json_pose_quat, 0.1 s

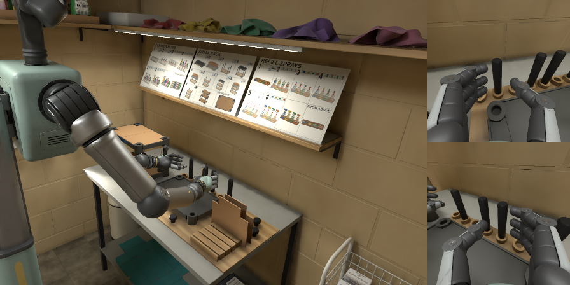R 711 -116 916, 84 50 -21, 53 -85 7, 40, tips 0 -30 145, 23 28 147, 0 28 147, -23 28 147. L 701 95 917, 95 -19 -25, -21 -97 -9, 40, tips 0 30 145, 23 -28 147, 0 -28 147, -23 -28 146. Base. Camera -177 -1036 1619, 65 66 -37, 73 -68 6
{"right": {"position": [0.711, -0.116, 0.916], "rotation": [0.146, -0.742, -0.235, -0.610], "gripper": 0.040, "thumb": [0.000, -0.030, 0.145], "index": [0.023, 0.028, 0.147], "middle": [0.000, 0.028, 0.147], "ring": [-0.023, 0.028, 0.147]}, "left": {"position": [0.701, 0.095, 0.917], "rotation": [0.030, 0.781, -0.113, 0.613], "gripper": 0.040, "thumb": [0.000, 0.030, 0.145], "index": [0.023, -0.028, 0.147], "middle": [0.000, -0.028, 0.147], "ring": [-0.023, -0.028, 0.146]}, "base": [0.000, 0.000, 0.000]}

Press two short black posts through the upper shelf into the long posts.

{"right": {"position": [0.714, -0.124, 0.902], "rotation": [0.166, -0.742, -0.202, -0.618]}, "left": {"position": [0.703, 0.091, 0.905], "rotation": [0.047, 0.773, -0.066, 0.629]}}
